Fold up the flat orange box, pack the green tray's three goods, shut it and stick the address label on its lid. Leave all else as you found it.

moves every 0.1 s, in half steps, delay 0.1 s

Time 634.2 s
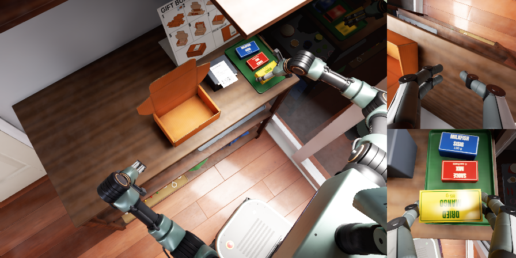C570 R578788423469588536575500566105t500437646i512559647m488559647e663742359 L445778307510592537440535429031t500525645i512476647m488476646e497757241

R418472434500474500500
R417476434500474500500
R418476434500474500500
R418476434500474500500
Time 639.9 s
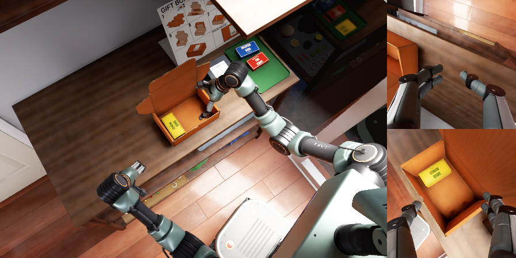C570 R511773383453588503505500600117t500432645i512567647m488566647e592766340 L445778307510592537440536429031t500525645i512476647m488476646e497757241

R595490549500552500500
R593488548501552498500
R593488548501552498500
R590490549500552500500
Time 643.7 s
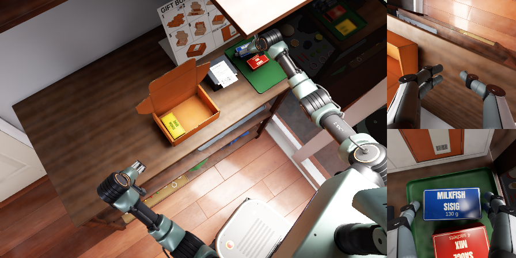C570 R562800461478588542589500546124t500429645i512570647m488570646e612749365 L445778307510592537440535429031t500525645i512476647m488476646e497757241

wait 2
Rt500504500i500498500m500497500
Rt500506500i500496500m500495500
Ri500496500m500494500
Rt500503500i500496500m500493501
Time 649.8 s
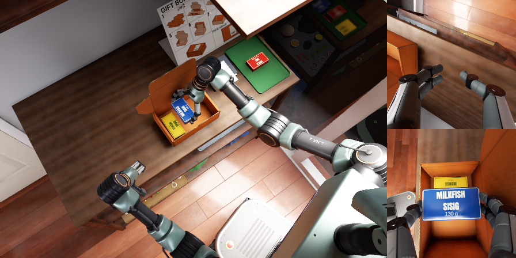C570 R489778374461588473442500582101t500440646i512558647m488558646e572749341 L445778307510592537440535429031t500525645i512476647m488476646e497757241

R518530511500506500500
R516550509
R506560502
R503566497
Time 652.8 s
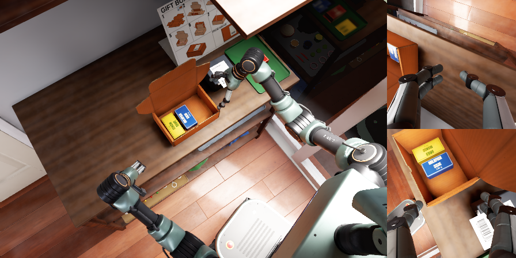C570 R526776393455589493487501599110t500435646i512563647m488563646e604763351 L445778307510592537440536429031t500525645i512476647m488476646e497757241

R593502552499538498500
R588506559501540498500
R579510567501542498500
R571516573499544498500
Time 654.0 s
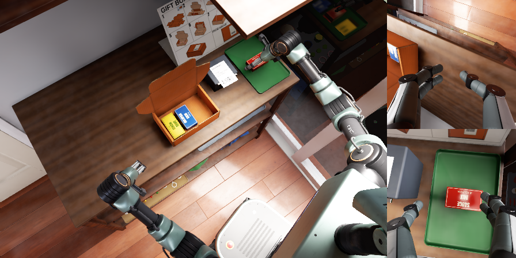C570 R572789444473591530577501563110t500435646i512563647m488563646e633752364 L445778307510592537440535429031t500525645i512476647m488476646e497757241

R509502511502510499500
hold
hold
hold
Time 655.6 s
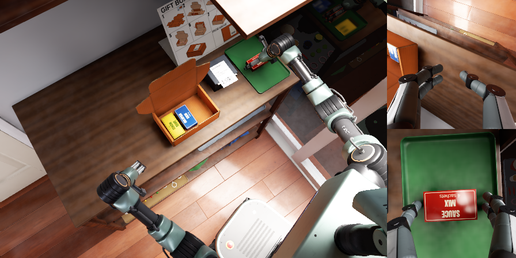C570 R574801447480593530582499557118t500433646i512567647m488568646e628755362 L445778307510592537440535429031t500525645i512476647m488476646e497757241

Ri500496500m500493501
Rt500501500i500496500m500492501
Rt500501500i500496500m500492502
Rt500502500i500496500m500492502
Rt500502500i500496500m500492501
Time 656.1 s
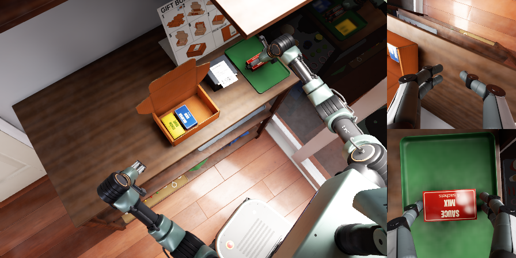C570 R574801447480593530582499557106t500439646i512559647m488565646e628755362 L445778307510592537440535429031t500525645i512476647m488476646e497757241

Rt500502500i500496500
Rt500502500i500496500m500492501
Rt500502500i500496500m500492501
Rt500502500i500496500m500492502
Rt500502500i500496500m500492502
Rt500498500i500496500m500492501
Ri500501500
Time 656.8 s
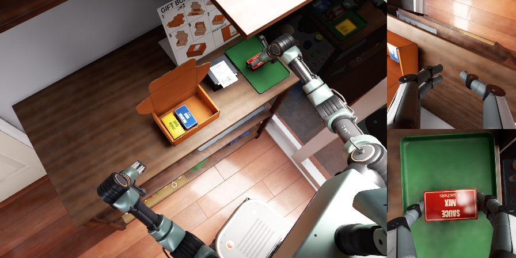C570 R574801447480593530582499557098t500442646i512552647m488562646e628755362 L445778307510592537440535429031t500525645i512476647m488476646e497757241

Ri500501500
Rm500492501
Rm500492501
Rm500492501
Rm500492501
Rm500492502
Rm500491502
Rt500502500m500496501
Rt500506500i500497500m500494501
Rt500509500i500494500m500491501
Rt500510500i500493500m500489501
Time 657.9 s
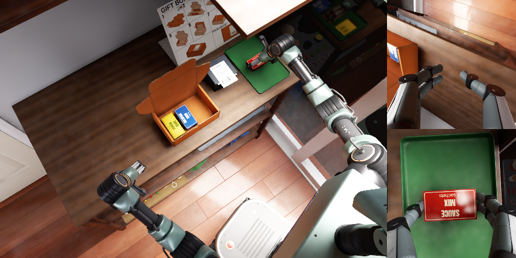C570 R574801447480593530582499557096t500442646i512553647m488558646e628755362 L445778307510592537440535429031t500525645i512476647m488476646e497757241

Rt500508501i500492501
Rt500508500i500490500m500489501
Ri500489500
Ri500488500
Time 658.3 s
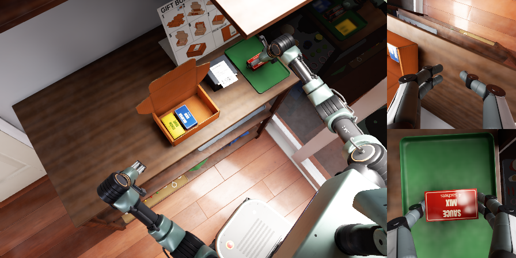C570 R574801447480593530582499557091t500446646i512553647m488555646e628755362 L445778307510592537440535429031t500525645i512476647m488476646e497757241

Rt500508500m500491501
hold
R499480496
R498440491498498501500
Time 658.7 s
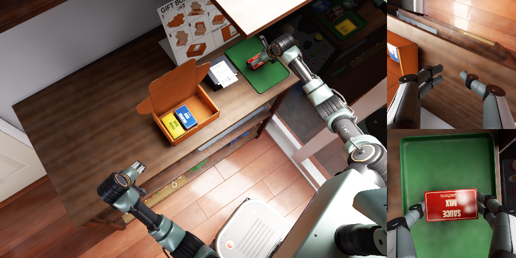C570 R574800447480593530582499557090t500445645i512552647m488552646e628754362 L445778307510592537440535429031t500525645i512476647m488476646e497757241

R491418473499488502500
R480428436499474502500t500510501m500495501
R473450408500464500500
R467462400500460500500
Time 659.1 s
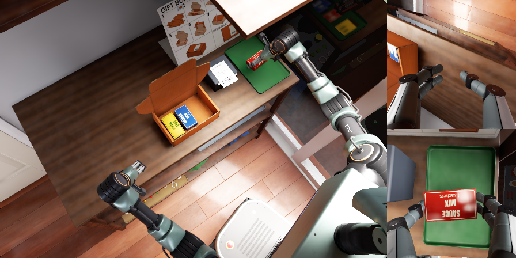C570 R570786435475593526571500570090t500445645i512551647m488552647e635753362 L445778307510592537440535429031t500525645i512476647m488476646e497757241

R459470400499456502500
R450472401498452501500
R437478412498450499500
R422482423500446500500
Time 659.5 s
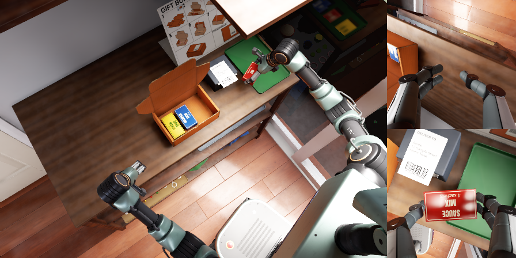C570 R559781415468593516544500590089t500445645i512551647m488552647e634757359 L445778307510592537440535429031t500525645i512476647m488476646e497757241

R412486435500444500500
R406488443498444499500
R401490446498444499500
R400492448499444502500
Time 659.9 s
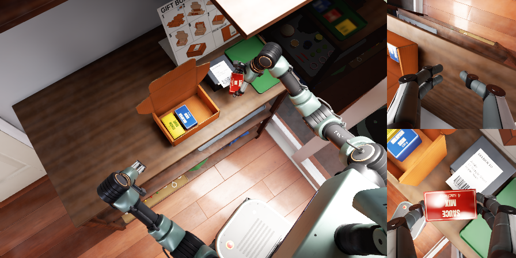C570 R539779402465594501504500600089t500445645i512551647m488552647e612761355 L445778307510592537440535429031t500525645i512476647m488476646e497757241

R402492448501444502500
R402492448502446501500
R402492450500446500500
R402492450500444500500
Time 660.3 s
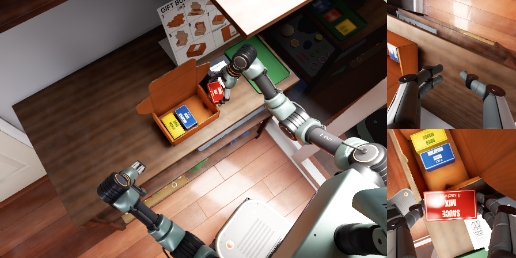C570 R517778391467593486463501593089t500445645i512551647m488552647e589757349 L445778307510592537440535429031t500525645i512476647m488476646e497757241

R418512457502454501500
R448546471502472501500
R475574485499488502500
R493586494499496502500
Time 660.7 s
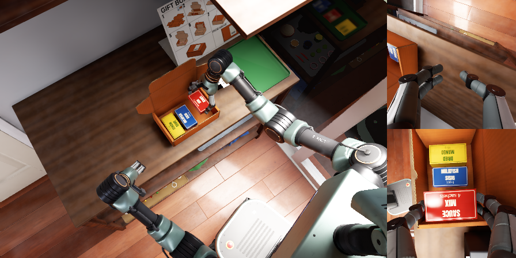C570 R504784385471593479443500582089t500445645i512551647m488552647e579751346 L445778307510592538440536429031t500525645i512476647m488476646e497757241

R501582496
R501566498
R501544496
R502518499
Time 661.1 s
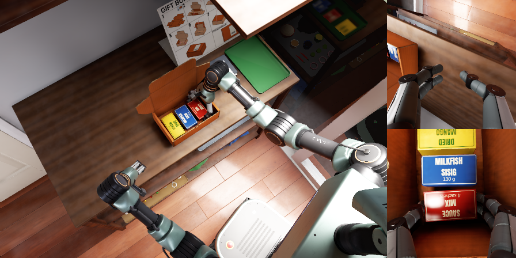C570 R504800385471593479442500581089t500445645i512551647m488552647e579755343 L445778307510592537440535429031t500525645i512476647m488476646e497757241

hold
hold
hold
Rt500505500i500495500m500498500
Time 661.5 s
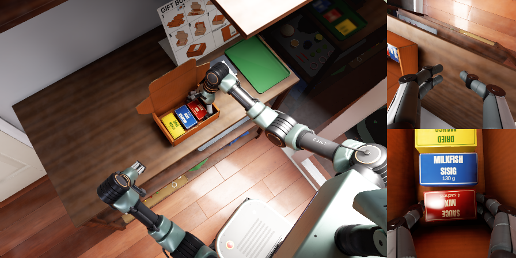C570 R503801385470593480442499581089t500444645i512551647m488551646e580755343 L445778307510592538440535429031t500525645i512476647m488476646e497757241

R503504497t500501500i500501500m500501500
Rt500499500i500502500m500502500
Rt500498500i500503500m500503500
R502502499t500497500i500504500m500505500
Rt500496500i500505500m500507501
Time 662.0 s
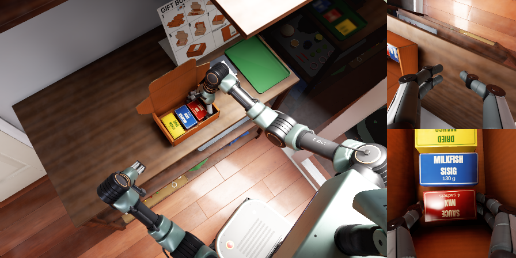C570 R504801385470593480442499581094t500441645i512553647m488552646e580755343 L445778307510592538440535429031t500525645i512476647m488476646e497757241

Rt500498500m500508501
Rt500501500m500508500
Rm500508500
hold
Rm500506500
hold
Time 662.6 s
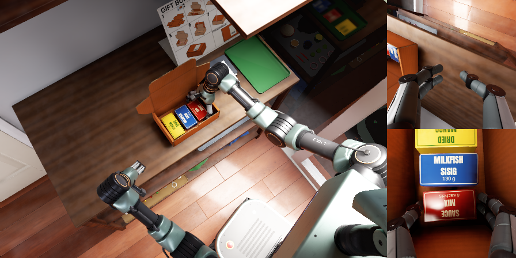C570 R503801384470593480442499581101t500441645i512557647m488559647e580755343 L445778307510592538440535429031t500525645i512476647m488476646e497757241

R504500499
R505498497m500503499
R505480497
R505450497m500501499
R502426499m500497500
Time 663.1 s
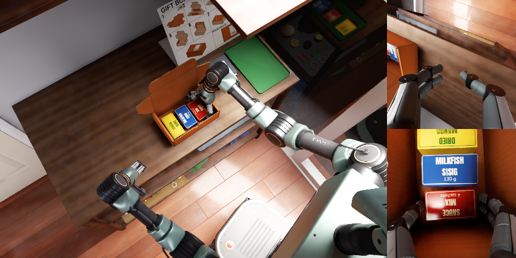C570 R504796384471593479442500581102t500441645i512557647m488562646e580755343 L445778307510592537440535429031t500525645i512476647m488476646e497757241

R502420499
R502420499m500497500
R502424499
R501440498
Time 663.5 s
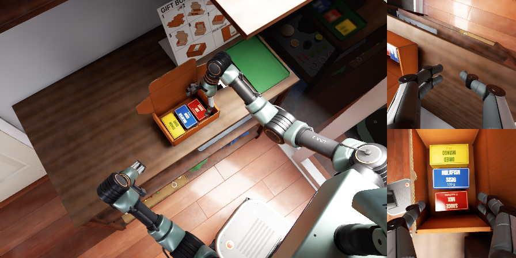C570 R504780384470593479442500582100t500441645i512557647m488559646e578751346 L445778307510592537440535429031t500525645i512476647m488476646e497757241

R502472499
R502492499
hold
hold
R530516504t500508500i500492500m500490500 L473502507495476488500t500502500i500499500m500499500
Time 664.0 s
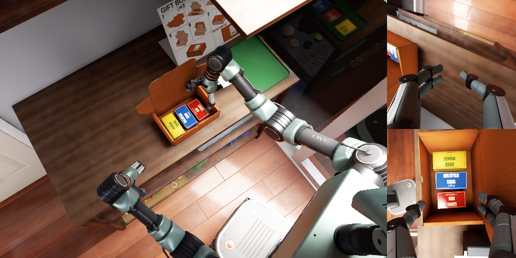C570 R504776384471593479442500582100t500441645i512557647m488558646e577749346 L445778307510592537440535429031t500525645i512476647m488476646e497757241

R556528513t500512500i500488500m500486500 L444506514489454478500
R567518529i500488500m500487500 L438506514486448475500
R568500539t500507500i500488500m500487500 L444504509486448475500
R572488547t500504500i500488500m500487500 L450494493487446474500
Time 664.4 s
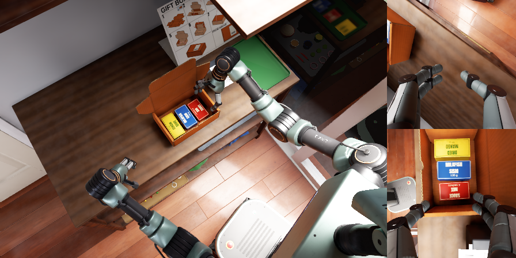C570 R515780389470593479442500582077t500452645i512546647m488545646e587755350 L434780310513593533470536412034t500526645i512475647m488475646e488742246

R572484549t500505500i500488500m500488500 L461486475488446476500
R572482549t500507500i500488500m500488500 L478486475492460483500
R568484546t500509500i500488500m500490500 L495494488
R549488534t500512500i500495500m500496500
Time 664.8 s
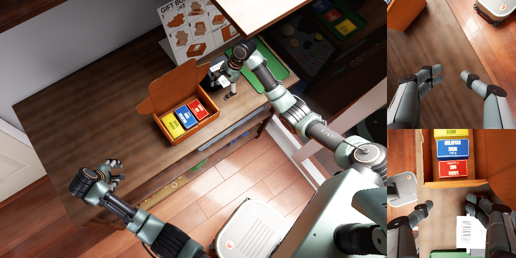C570 R530777399470593479442500581055t500458645i512532647m488530646e598753358 L427778307517593531505531405034t500527645i512475647m488475647e484734246

R521494514t500512500i500495500m500496500
Rt500504500i500499500m500500501 L502498499500500500500
Rt500502500i500495500m500495500 L501498496
Rt500505500i500499500m500499500
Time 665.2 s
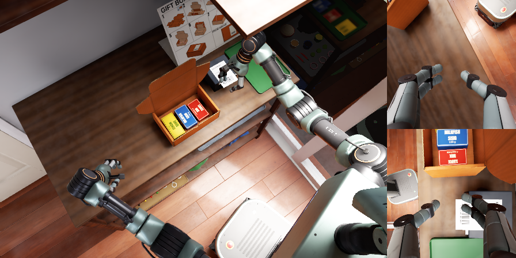C570 R534777403471593479442500581040t500469645i512526647m488527647e600752359 L427778307517593531505531405034t500527645i512475647m488475647e484734246

Rt500504499i500498499m500498499
Rt500501500i500501500m500501500 L505498497
Rt500501500i500499500m500499500 L504500499
Rt500504499i500497499m500497499
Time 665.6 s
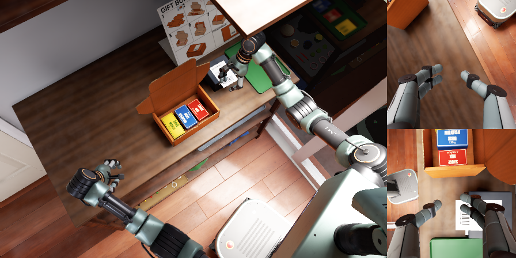C570 R534776403471593479442500581035t500472645i512524646m488525646e600752359 L427778307517593531505531405034t500527645i512475647m488475647e484734246

Rt500508498i500494499m500494499
Rt500501501i500502501m500501501
Rm500503501
Ri500504501 B502501497
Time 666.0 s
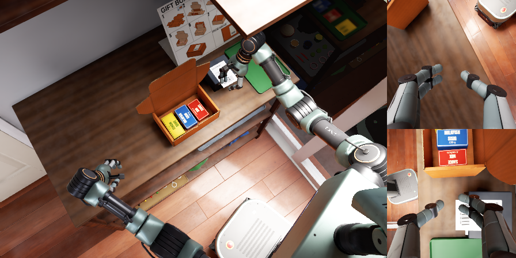C570 R534776403471593479442500581029t500476645i512522646m488522646e600752359 L427778307517593531505531405034t500527645i512475647m488475647e484734246

B508504485
B518509468
B527513451
B533516442
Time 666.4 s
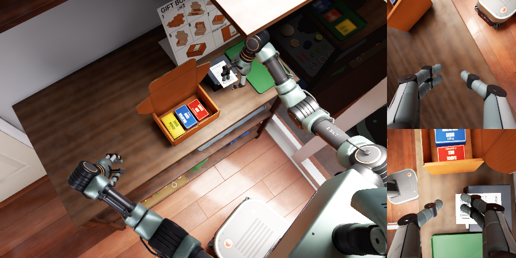C570 R540776407469593481447500585033t500474646i512525647m488525647e602752360 L427777319519593531499531405034t500527645i512475647m488475647e477733258

B533516441
B530514447
B523511458
B513506476
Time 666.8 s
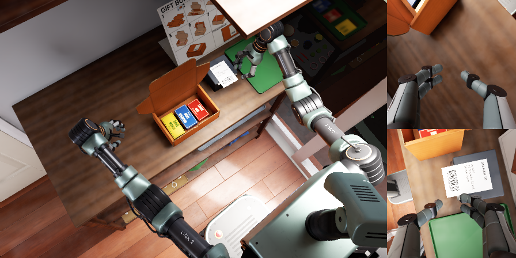C570 R552777420467593486462500593033t500474646i512525647m488525647e607752362 L426779352524593526484531406034t500527645i512475647m488475647e468734281

hold
hold
hold
hold
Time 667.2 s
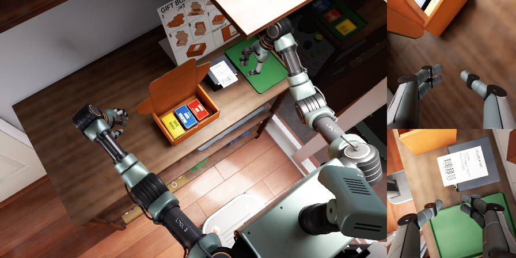C570 R556776421466593487465500594033t500474646i512525647m488525647e608752363 L428778356524593526481531407034t500527645i512475647m488475647e467734282

hold
hold
hold
hold
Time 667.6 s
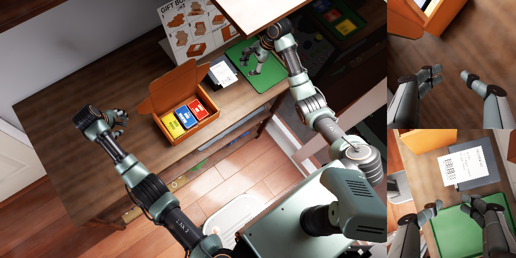C570 R555777422466593487465500594033t500474646i512525647m488525647e608752363 L428778356524593526481531407034t500527645i512475647m488475647e467734282

hold
hold
R463492513 L513478506495486495500
R428486530 L525456513491472489500
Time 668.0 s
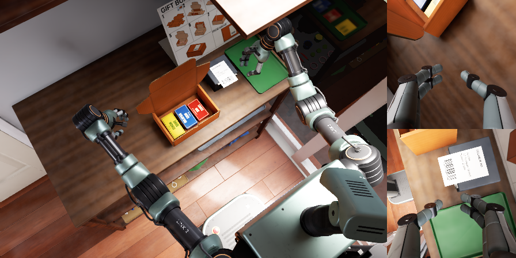C570 R555776422466593487465500594033t500474646i512525647m488525647e605751363 L428778356525593526482530406034t500527645i512475647m488475647e467733283

R411482532 L529448516487466486500
R410478527500498500500 L529448514488464484500
R417466515502494501500 L532448513488466484500
R423454500501492502500 L530446512487466486500
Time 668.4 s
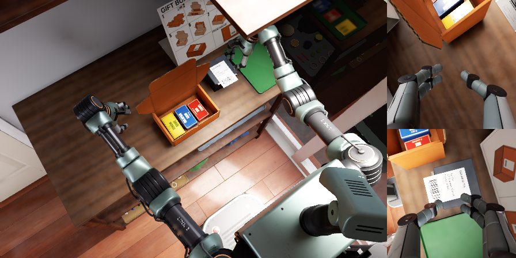C570 R536773429466593486463501593033t500474646i512525647m488525647e588735367 L434767360528593524510522403034t500527645i512475647m488475647e469728287

R434444484499488504500 L531446515487466486500
R444436470497484503500 L531448515489466487500
R453430460497482503500 L531448515489466487500
R457428453497480503500 L531448515488466484500
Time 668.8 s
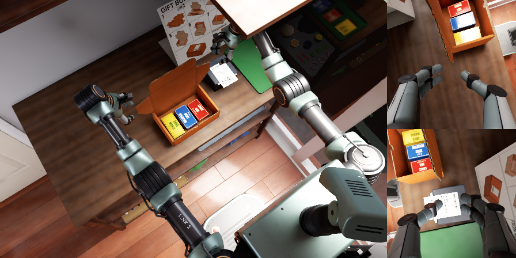C570 R522761425466592481454502589033t500474646i512525647m488525647e579721367 L440756364531592523536511407034t500527645i512475647m488475647e471722290

R459428452496480505500 L529448514488466484500
R465432453496482505500 L528452512489468487500
R480456468 L519470505494480492500
R494482486500496500500
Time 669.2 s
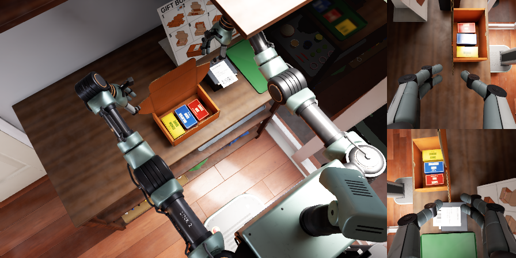C570 R513746416467591474442502582033t500474646i512525647m488525647e574715366 L446746368535591523557499418034t500527645i512475647m488475647e472715293

R503498497
L503498497500500500500
hold
hold
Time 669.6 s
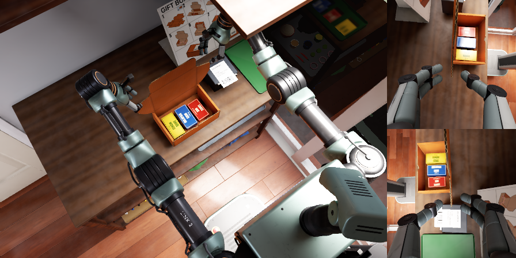C570 R513746416467591474442502581033t500474646i512525647m488525647e574714366 L446746368535591523558498419034t500527645i512475647m488475647e472715293

R506498493
R506498491 L505498495
hold
hold
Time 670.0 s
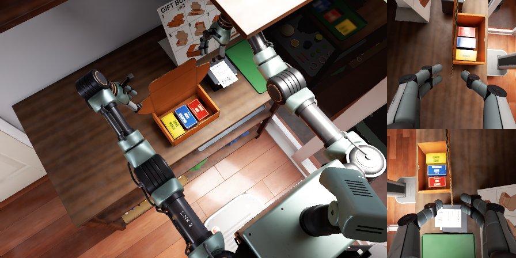C570 R513746415467591474442502581033t500474646i512525647m488525647e574715366 L446746368535591523558498419034t500527645i512475647m488475647e472715293

hold
R491524489t500506500i500494500m500495500 L512526501t500496500i500505500m500505500
R481550480 L521552508
R479556480t500506500i500494500m500495500 L524556511t500496500i500505500m500505500
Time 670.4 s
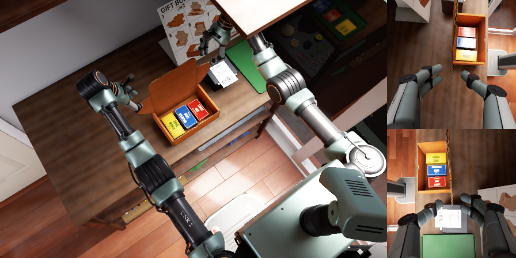C570 R512749414467591474442502581028t500477646i512522647m488523647e573719364 L448750369535591523558498419030t500525645i512477647m488477647e473719293

R484544483t500506500i500494500m500495500 L520544510t500496500i500505500m500505500
R493522488t500506500i500494500m500495500 L514522502t500496500i500505500m500505500
R500506492t500506500i500494500m500495500 L507506496t500496500i500505500m500505500
Rt500506500i500494500m500495500 Lt500496500i500505500m500505500
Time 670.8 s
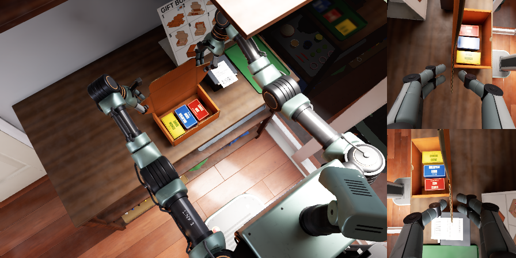C570 R508758412467591474442502581014t500485646i512515647m488517647e572723363 L451758371535591523558498419019t500520645i512483647m488483647e475723293

Rt500506500i500494500m500495500 Lt500496500i500505500m500505500
Rt500506500i500494500m500495500 Lt500496500i500505500m500505500
R503498497499502502500t500506500i500494500m500495500 L501498496500496500500t500496500i500505500m500505500
R509498490499514502500t500501499i500494499m500495500 L506498491500484500500t500496501i500505500m500505500
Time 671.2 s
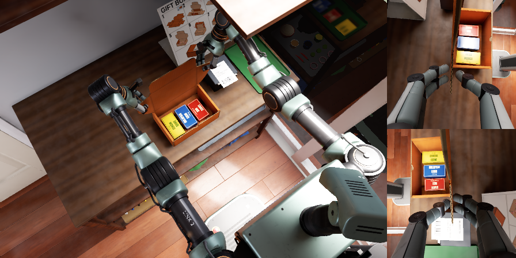C570 R508757412467591474442502581002t500491646i512509647m488511647e572723363 L451757371535591523558498419009t500515645i512489647m488489647e475723293

R513498483502530501500i500499499m500495500 L513498483502470501500t500496501i500506500m500505500
R515500477500536500500t500506498i500495498m500497499 L518500478502464501500t500495500i500505500m500505500
R513500476499538502500t500513495i500493497m500494497 L518498480502462499500t500494500m500501500
R512500478499538504500t500518492i500488495m500490495 L517500482503462497500t500496498i500503498m500504498
